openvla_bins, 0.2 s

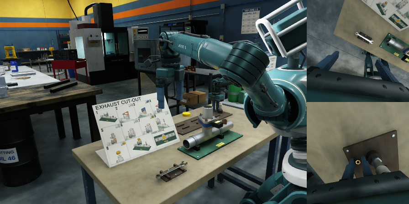R 469 56 1652, 3 96 28, 54 22 -81, 22. L 63 -5 782, 4 96 28, 60 -25 76, 110. Base. Camera 554, -4 -96 -28

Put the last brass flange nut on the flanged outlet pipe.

127 131 129 128 128 128 51 128 128 128 128 128 128 255 128 128 128
